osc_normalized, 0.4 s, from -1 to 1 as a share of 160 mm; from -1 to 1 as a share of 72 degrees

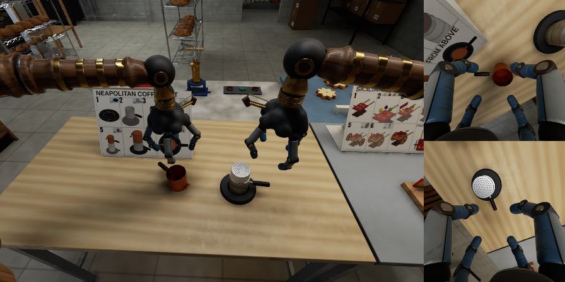R 537 -166 235, 0 1 -100, 32 -95 -1, 100, tips 0 -60 179, 60 0 179, 0 60 179, -60 0 179. L 593 165 176, 1 1 -100, 8 -100 0, 102, tips 0 61 179, 60 0 179, 0 -60 179, -60 0 179. Base. Camera 118 3 681, 71 4 -70, 5 -100 0

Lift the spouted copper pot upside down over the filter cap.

[0.004, -0.018, -0.008, 0.000, 0.000, 0.000, -0.02, 0.000, 0.000, 0.000, 0.000, 0.000, 0.000, 0.000, 0.000, 0.000, 0.000, 0.000, 0.000, -0.240, -0.015, -0.261, -0.004, 0.003, 0.017, -0.05, 0.000, 0.000, 0.000, 0.000, 0.000, 0.000, 0.000, 0.000, 0.000, 0.000, 0.000, 0.000, 0.000, 0.000, 0.000]
